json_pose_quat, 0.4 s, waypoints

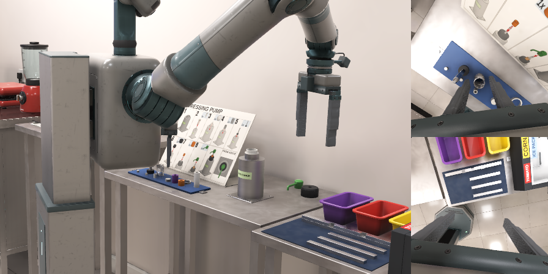R 479 -312 318, 0 0 -100, 0 -100 0, 128. L 348 546 56, 0 0 -100, 92 -38 0, 50. Base. Camera -384 -1582 602, 39 90 -19, 92 -39 3
{"right": {"position": [0.479, -0.312, 0.318], "rotation": [0.000, -1.000, 0.000, 0.001], "gripper": 0.128}, "left": {"position": [0.348, 0.546, 0.056], "rotation": [0.000, 0.832, 0.555, 0.001], "gripper": 0.050}, "base": [0.000, 0.000, 0.000]}

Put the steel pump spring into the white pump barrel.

{"left": {"rotation": [0.001, 0.832, 0.555, 0.002], "gripper": 0.010}}
